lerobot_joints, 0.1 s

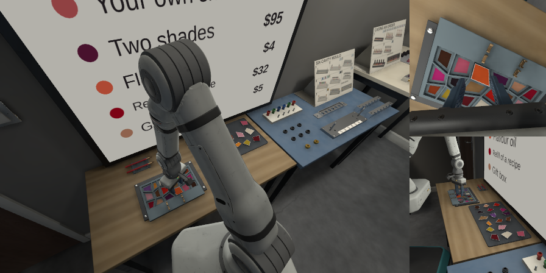R joints -32 35 133 -2 12 -13, 374 198 45, 0 -1 -100, -74 67 -1, 45. Torso joints 484. Base. Camera 1 137 774, 66 -11 -74, -17 -99 0
{"j1.pos": -32.5, "j2.pos": 34.6, "j3.pos": 133.4, "j4.pos": -2.2, "j5.pos": 12.2, "j6.pos": -13.2, "grip.pos": 41, "t1.pos": 484.3, "forward.pos": 0.0, "left.pos": 0.0, "turn_left.pos": 0.0}

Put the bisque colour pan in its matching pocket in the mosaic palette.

{"j1.pos": -27.5, "j2.pos": 33.0, "j3.pos": 131.0, "j4.pos": -1.8, "j5.pos": 16.2, "j6.pos": -21.6, "grip.pos": 41, "t1.pos": 484.2, "forward.pos": 0.0, "left.pos": 0.0, "turn_left.pos": 0.0}
